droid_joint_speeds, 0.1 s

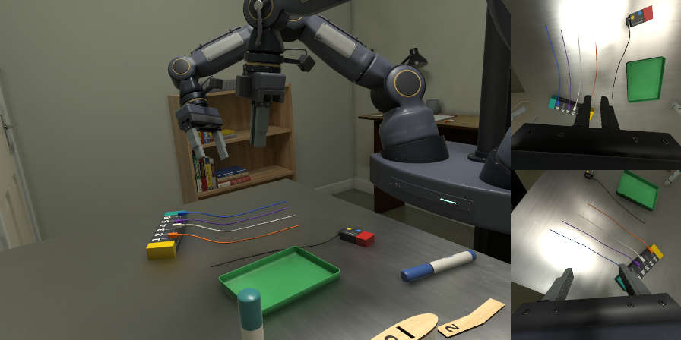R joints 17 44 2 63 8 80 37, 561 -281 139, -6 51 -86, 82 52 25, 76. L joints -33 49 4 68 -23 68 37, 534 -68 200, 15 -6 -99, 12 99 -4, 15. Torso joints 538. Camera 810 555 329, -38 -89 -27, -91 41 -9

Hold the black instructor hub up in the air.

[0.24, 0.42, 0.02, -0.37, 0.53, -0.07, 0.58, 0.31, -0.14, 0.57, -0.01, -0.65, -0.07, -0.10, -0.01, 0.86, 0.001]
